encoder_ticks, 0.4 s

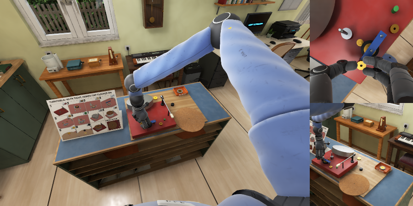R joints 98 13 -122 109 -62 -3 -39, 644 18 950, 3 -4 -100, -74 -67 1, 12, tips 0 -21 158, 15 13 160, -15 14 160. Torso joints 862. Base. Head -7 46. Camera 139 -13 1679, 69 -8 -72, -12 -99 0
3167,2199,665,3289,1343,2011,1605,12,0,-21,158,15,13,160,-15,14,160,862,0,0,2048,1971,2569

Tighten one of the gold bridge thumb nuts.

3125,2220,723,3283,1285,1987,2112,0,0,-14,155,15,7,157,-15,8,157,862,0,0,2048,1971,2569
